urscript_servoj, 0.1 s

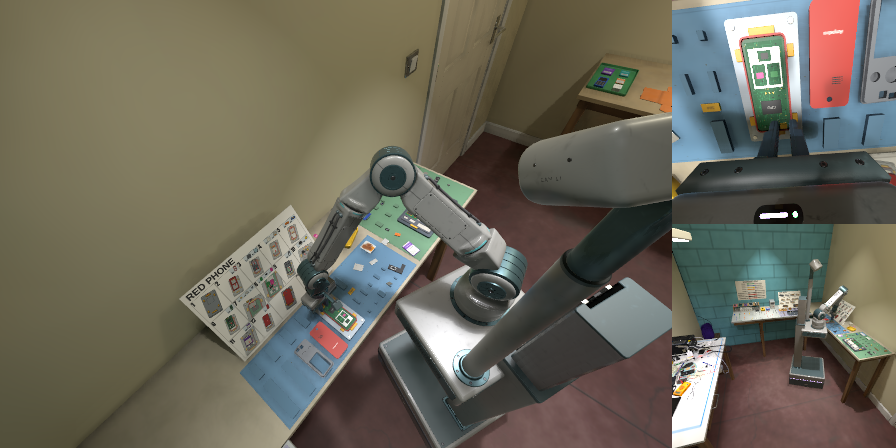R joints -32 47 37 110 -44 38 74, 294 416 33, -1 -1 -100, -39 92 0, 15. Torso joints 530. Base. Camera -121 480 985, 58 -21 -79, -43 -90 -8
servoj([-0.5635, 0.8188, 0.6395, 1.9268, -0.7702, 0.6696, 1.2833])
rq_move(221)
set_torso([0.530])
set_base([0.000, 0.000, 0.0000])

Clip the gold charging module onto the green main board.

servoj([-0.5588, 0.8112, 0.6463, 1.9263, -0.7623, 0.6775, 1.2770])
set_base([0.000, 0.000, -0.0002])
